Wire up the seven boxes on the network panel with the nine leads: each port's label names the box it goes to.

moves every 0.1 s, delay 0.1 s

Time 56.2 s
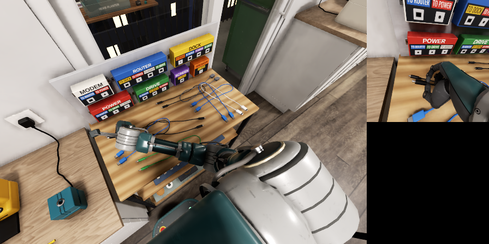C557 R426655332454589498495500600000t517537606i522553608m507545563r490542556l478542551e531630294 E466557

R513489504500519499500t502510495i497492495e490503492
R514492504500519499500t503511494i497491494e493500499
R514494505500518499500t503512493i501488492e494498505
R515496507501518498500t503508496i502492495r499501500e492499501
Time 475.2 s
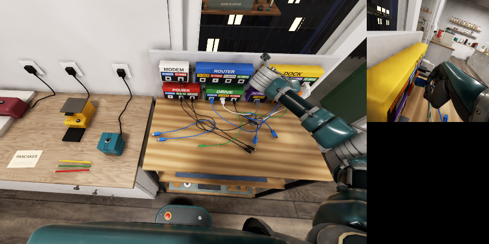C557 R612623368535587534594468487000t515538607i519552608m507545563r490543555l478542551e603586279 E503557

R497497507
R498497508501501500500
R498497509
R497498511
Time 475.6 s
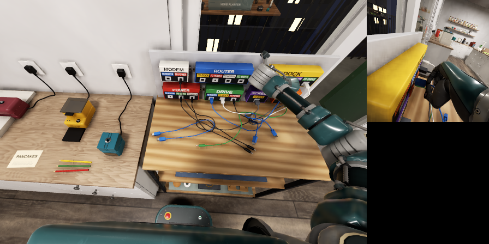C557 R612623370535587533593468484000t514538606i519552608m507545563r490543555l478542551e601586281 E503557

R498498513502500500500
R498498514
R498498515e496496508
R498498515501500500500
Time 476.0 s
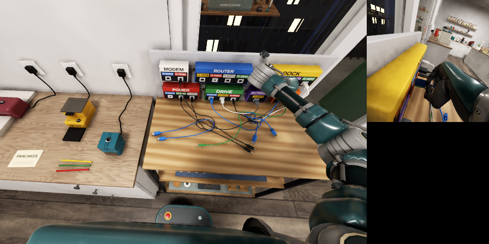C556 R612623372536587533593468483000t514538606i519552608m507545563r490543555l478542551e600586284 E503557

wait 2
R496498515
hold
R495497515
R496496515
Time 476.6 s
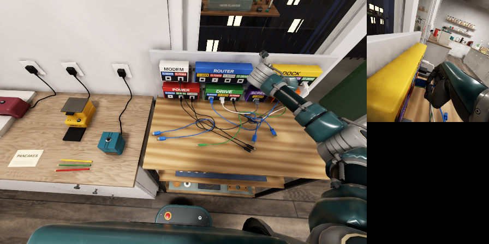C556 R612623372537587533593468482000t514538606i519553608m507545563r490543555l478542551e600586285 E503557

R497495515
R498495515
R500497513
R501498513
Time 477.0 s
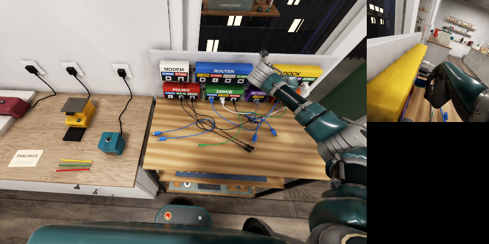C556 R612622372537587533593468482000t514538606i519553608m507545563r490543555l478542551e600586285 E503557

hold
hold
R500498510t505515491i503485491
R500498506t505514492i503486492
R500498503t505513492i503487492
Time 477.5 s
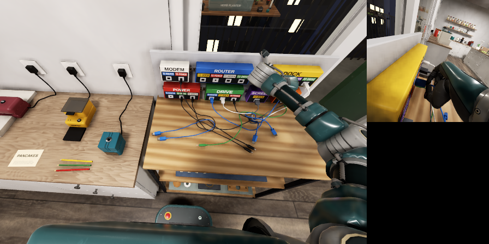C556 R613622372536587534593468482000t514538606i519553608m507545563r490543555l478542551e601586284 E503557

R499498501t505513493
R498498498i503487493
R498498496t505512493i503488493
R498498495
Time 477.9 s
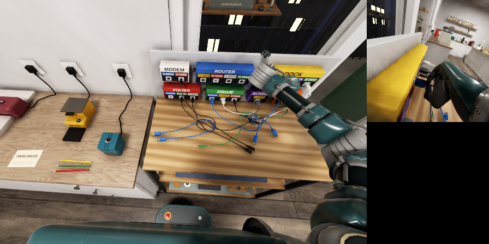C557 R612622370536587534593468482000t514538607i519552608m507545563r490543555l478542551e601586280 E503557

Rt504511494i502490494
Rt504510494i502491494
Rt503511494i502490494
Rt503512493i502489493
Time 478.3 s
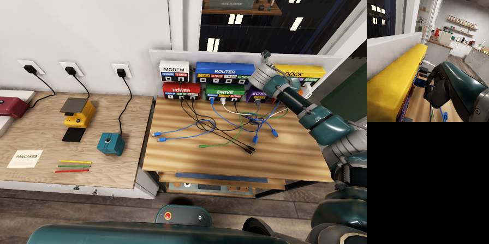C557 R612622369536587534593468483000t516537607i519552608m507545563r490543555l478542551e602586279 E503557

Rt503513492i502488492
R499499498
hold
hold
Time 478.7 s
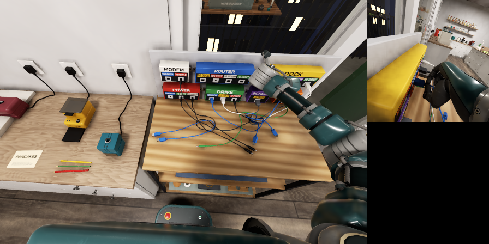C557 R612622369536587534593468482000t517537608i520552608m507545563r490543555l478542551e602586280 E503557

hold
R499499499
hold
hold
hold
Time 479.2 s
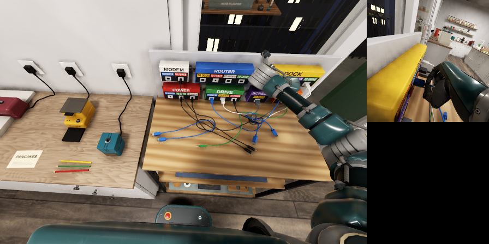C557 R612622369536587534593468482000t517537608i520552608m507545563r490543556l478542551e601586280 E503557

hold
R499499498t502511493i501491493m500500501r500500501l500500501
R499498497t502503497i500500497m500499505r500499502
R500498497t501495500i498510499m500498508r500498506l501497505
Rt500492500i497513500m500500506r500498509l501496506
Rt500491500i498512501m499500506l501498506
Rt500495499i499505500m499500504l500500504
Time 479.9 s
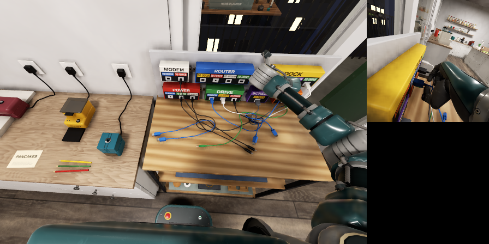C557 R612622369536587534593468482010t518529607i518564608m507544571r490540564l479538557e602586280 E503557

Rt500499499r500500502
R498499499
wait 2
R499498499
hold
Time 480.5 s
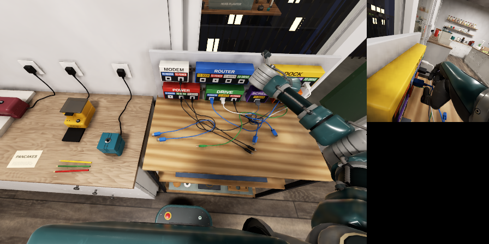C557 R612622369536587534593468482011t518528606i517565608m506543574r490540566l478539559e602586280 E503557

R497494495
R494489489
R490486479500498500500
R486485469500496501500
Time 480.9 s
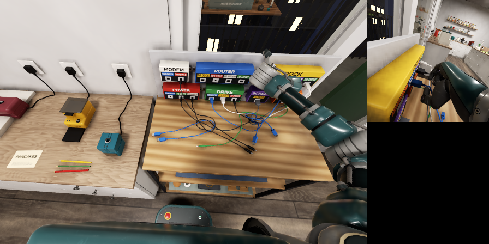C557 R611619365536587534593468483011t518528606i517565608m506543574r490540566l478539559e604585276 E503557

R487488469498492503500
R492494478497487505500
R495498487496483506500
R496499490496482505500e518483475
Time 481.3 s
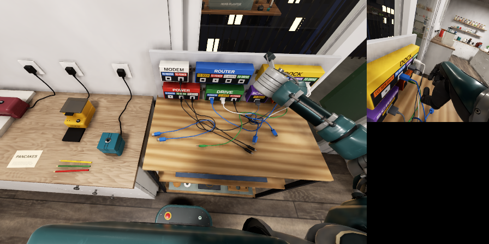C557 R606615356528589537596472495011t518528606i517566608m506543574r490540566l478539559e610582268 E503557

R496498490495482505500
R496499490495482505500
R496499490495482505500
R496500491494483504500
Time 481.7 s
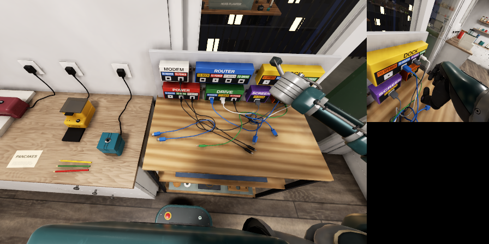C557 R604615352511593535595480523011t518528606i517566608m506543574r490540566l478539559e617575258 E503557

R496500491494483504500
R495500491494482503500
R495500491494482503500
R495501492494482503500
